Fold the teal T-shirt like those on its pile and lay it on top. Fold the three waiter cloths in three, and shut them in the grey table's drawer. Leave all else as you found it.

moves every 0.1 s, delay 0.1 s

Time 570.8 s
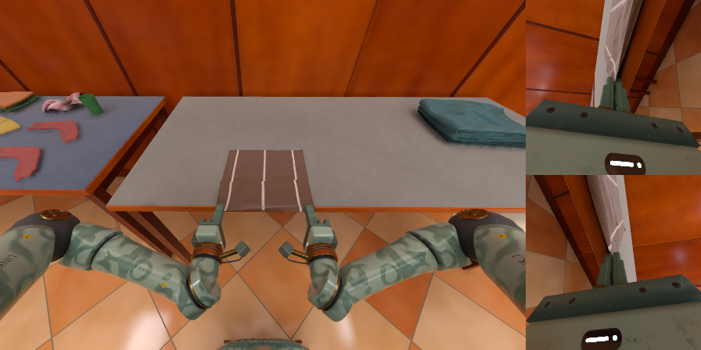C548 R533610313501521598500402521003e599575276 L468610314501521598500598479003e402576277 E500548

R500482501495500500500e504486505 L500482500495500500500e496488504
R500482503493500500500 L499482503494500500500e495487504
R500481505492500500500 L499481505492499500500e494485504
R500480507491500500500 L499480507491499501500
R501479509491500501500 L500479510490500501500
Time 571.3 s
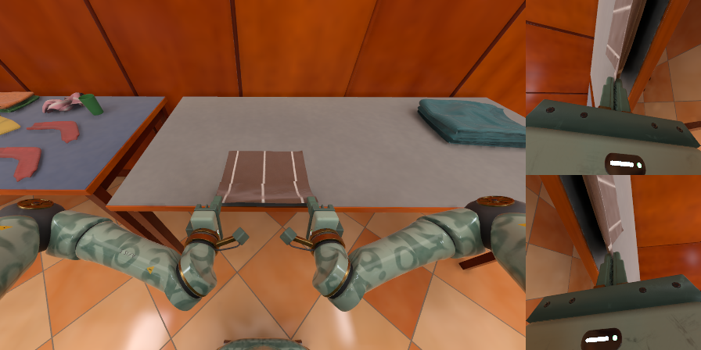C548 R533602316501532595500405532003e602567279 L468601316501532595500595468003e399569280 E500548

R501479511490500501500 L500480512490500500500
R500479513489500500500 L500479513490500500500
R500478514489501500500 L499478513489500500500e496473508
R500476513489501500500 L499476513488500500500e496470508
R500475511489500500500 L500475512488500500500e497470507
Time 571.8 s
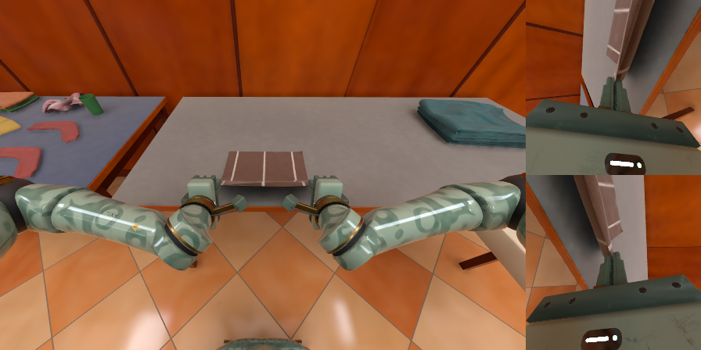C548 R534590322501550587501413550003e605554282 L468590323501550587499587450003e397556283 E500548

R500474508488500500500 L500474509488500500500e498471505
R500473505488500500500 L500473505488500500500
R500471502489500500500e501468502 L500472502489500500500
R500471500489500500500 L500471499489500500500
R500470498489500500500 L500471498489500500500
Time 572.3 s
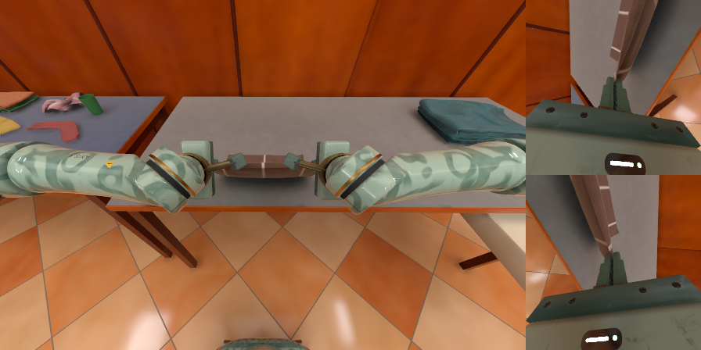C548 R533576325501566575500425566003e605538284 L469576325501566575499575434003e396541285 E500548

R500471497490500501500 L500471498489500500500
R500471497490500501500 L500470497490499501500
R501471496490500500500 L500470496490500501500
R500471495490500500500 L499471495490500500500
R500472495491500500500 L499472495491500500500
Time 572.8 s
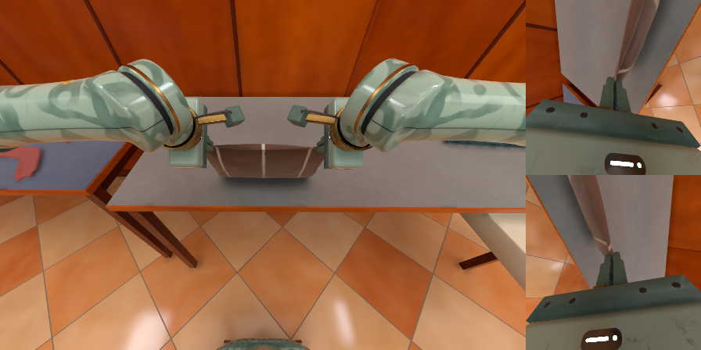C548 R534561323500579561501439579003e605525282 L468561324501579562499562421003e397527285 E500548

R500473494492500500500 L499474494491500500500
R501474493492500500500 L500475494492500500500
R500475493492500500500 L500475493492500500500
R499476493493500500500 L500476493493499500500
R500478493494500500500 L500479493493500501500
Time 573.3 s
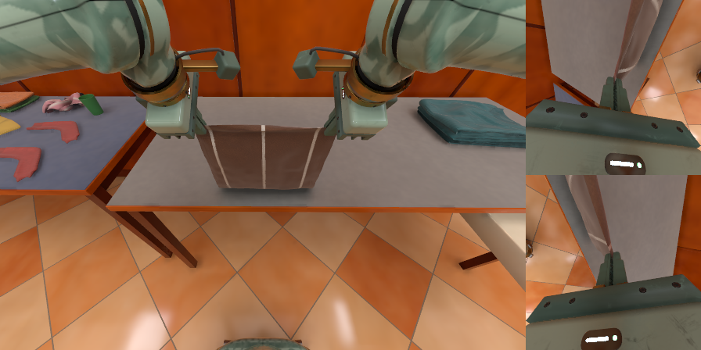C548 R533548320500587550501450587003e604514280 L468548321501587550499550413003e398515283 E500548

R500480493494500500500 L500481493494500501500
R500483493495500500500 L500483493495500500500
R500486494496500499500 L499485494496500500500
R500491496 L499491496497500500500
R500496498499500500500
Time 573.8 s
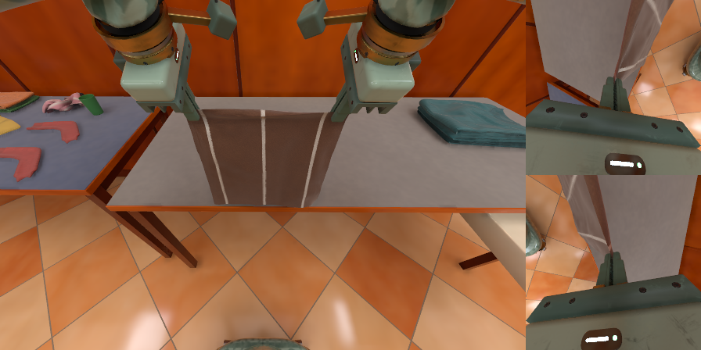C548 R533540318501590543501457590003e602507279 L468540318501591542499542409003e400508281 E500548

hold
hold
L500499499
B499497500
B496491500
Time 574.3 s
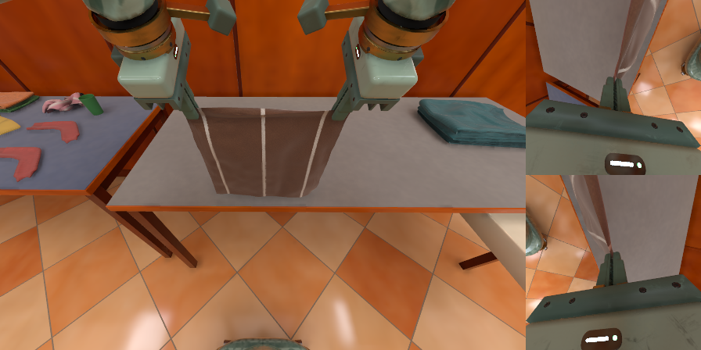C548 R534540317500591542501458591003e602507278 L468540318501591542499542409003e400508281 E500548

B492483500
B489476500
B486469500
B483463500
L501500499 B481458500
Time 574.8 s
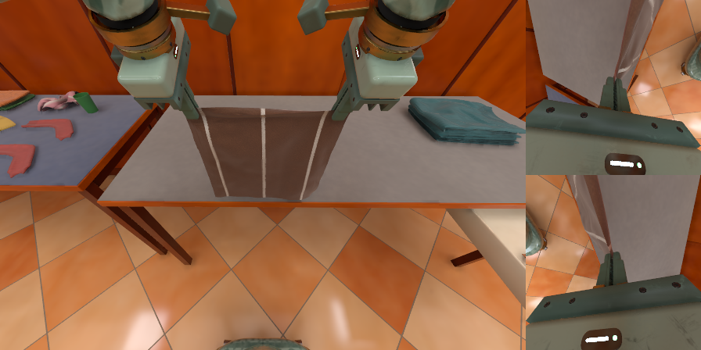C548 R534540317501591542501458591003e602507278 L468540318501591542499542409003e400508281 E500548

B479454500
B477451500
B476449500
B476448499
B476448499
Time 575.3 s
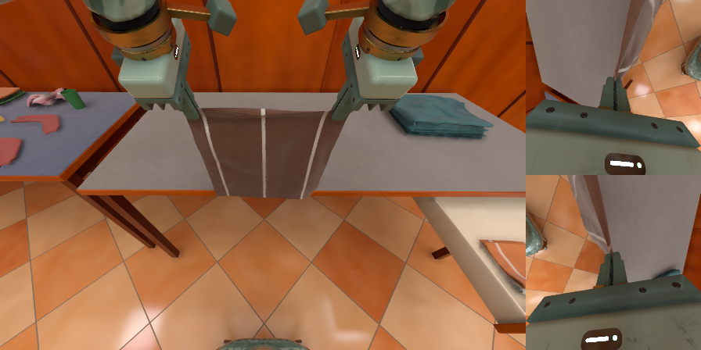C548 R533540317500591542501458591003e602507279 L468540318501591542499542409003e400508281 E500548

B476449500
B477451500
B479454500
B481458500
B484463500
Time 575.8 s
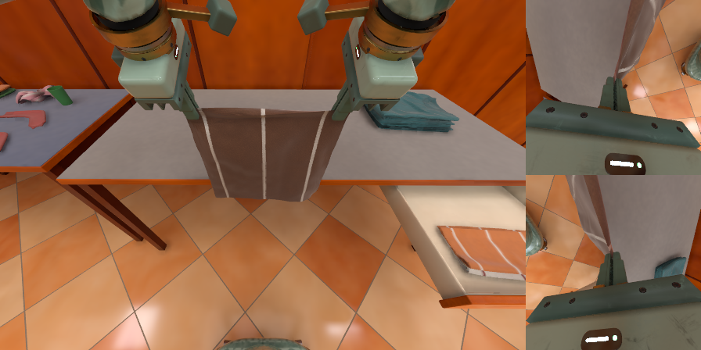C548 R533540317500591542501458591003e602507279 L468540318500591542499542409003e399508281 E500548

B486469500
B489476500
B492483500
B496491499
B498496500
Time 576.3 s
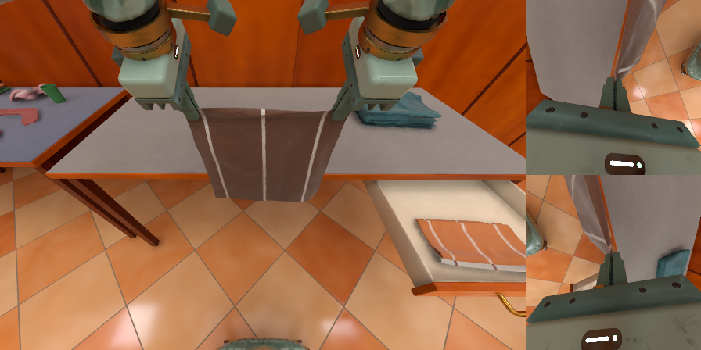C548 R533540317500591542501458591003e602507279 L468540318500591542499542409003e399508281 E500548

B500495500
B500490500
B500484500
B499478500
B500472500
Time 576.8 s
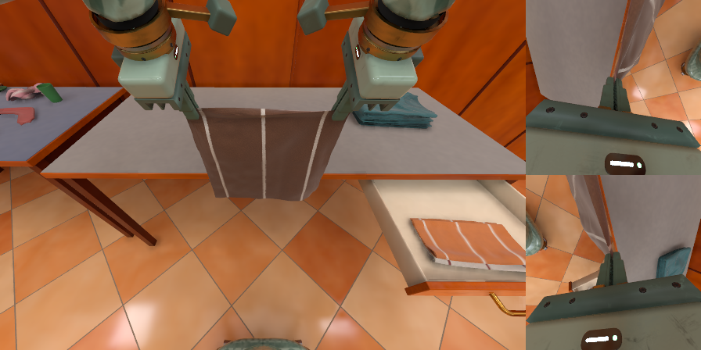C548 R533540317500591542501458591003e602507279 L468540318501591542499542409003e400508281 E500548

B500466500
B500461500
B499457500
B499452500
B499448500
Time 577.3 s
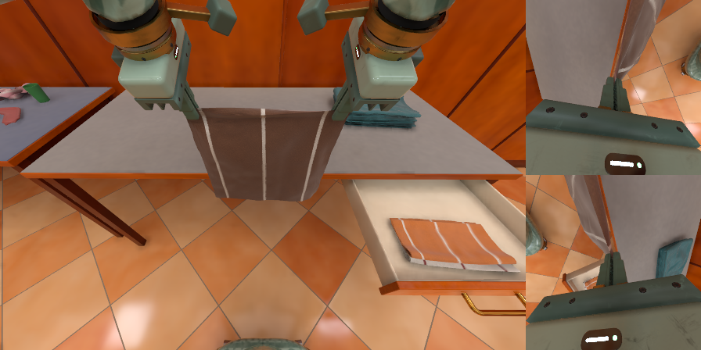C548 R534540317501591542501458591003e602507279 L468540318501591542499542409003e400508281 E500548

B499444500
B499440500
B499437501
B499435501
B499433500
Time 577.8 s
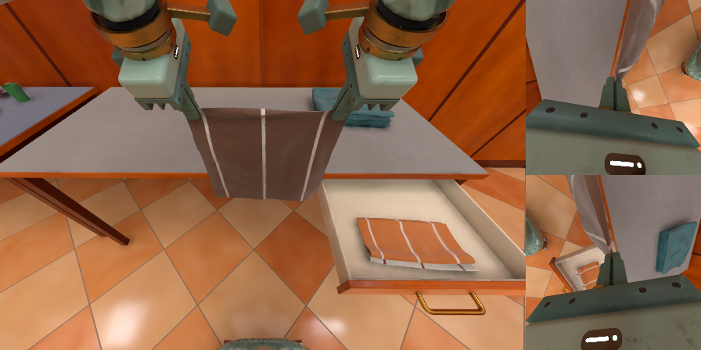C548 R533540317500591542501458591003e602507279 L468540318501591542499542409003e400508281 E500548

B499431500
B499430500
B499430500
B499430500
B499430500
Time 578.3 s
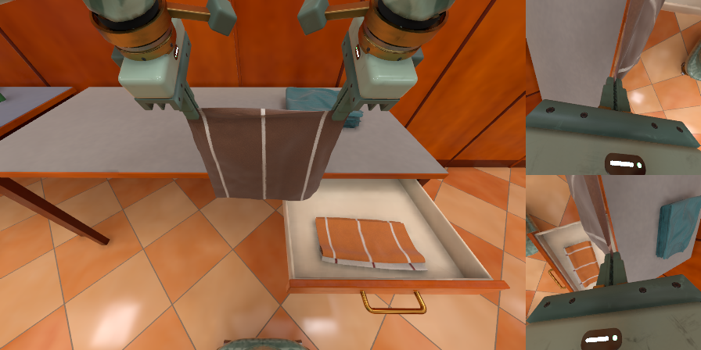C548 R533540317500591542501458591003e602507279 L468540318500591542499542409003e400508281 E500548

B499431500
B499433500
B499435500
B499437500
B499440500
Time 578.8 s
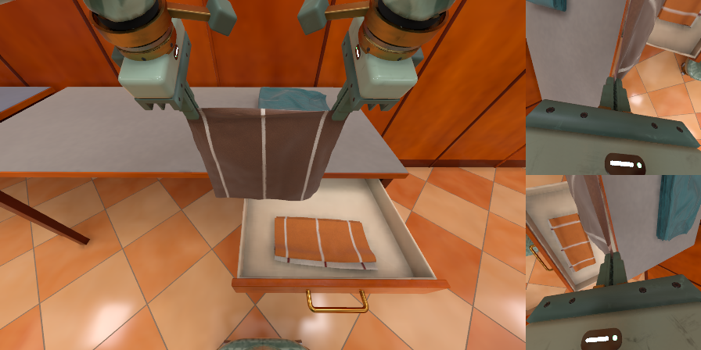C548 R533540317500591542501458591003e599507279 L468540318500591542499542409003e397508281 E500548

B499444500
B500448501
B500452501
B499456500
B499461500
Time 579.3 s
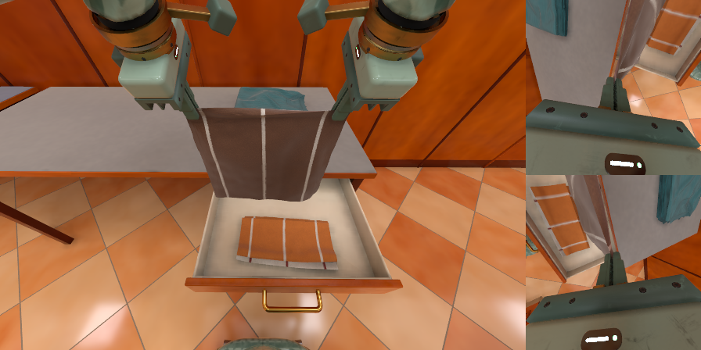C548 R533540317500591542501458591003e602507278 L468540318500591542499542409003e400508281 E500548

B500466500
B500472500
B499478500
B499484500
B500489500
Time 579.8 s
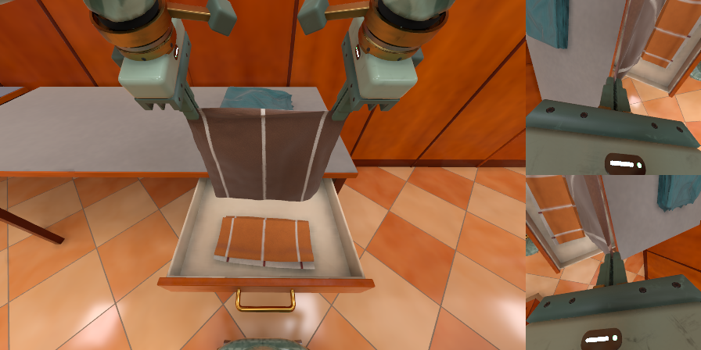C548 R533540317500591542501458591003e602507279 L468540318500591542499542409003e399508281 E500548

hold
hold
hold
hold
hold
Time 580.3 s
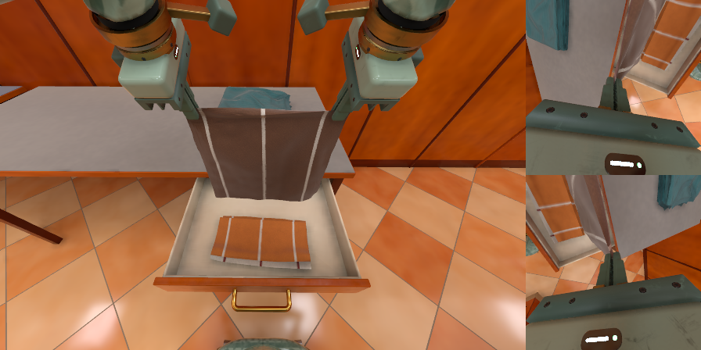C548 R533540317500591542501458591003e602507279 L468540318501591542499542409003e400508281 E500548

hold
hold
hold
hold
hold
